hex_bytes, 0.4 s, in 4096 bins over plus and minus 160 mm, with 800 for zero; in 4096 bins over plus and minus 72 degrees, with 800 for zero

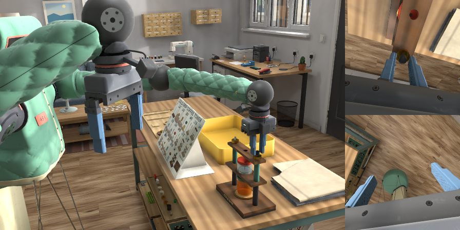R -110 223 564, 0 100 0, -45 0 -89, 110. L 278 492 1030, 0 100 0, 94 0 34, 25. Base. Camera 742, -1 32 95, 100 5 0

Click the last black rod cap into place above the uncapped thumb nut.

80080080080080080000083C80B714800800800C5A800800800
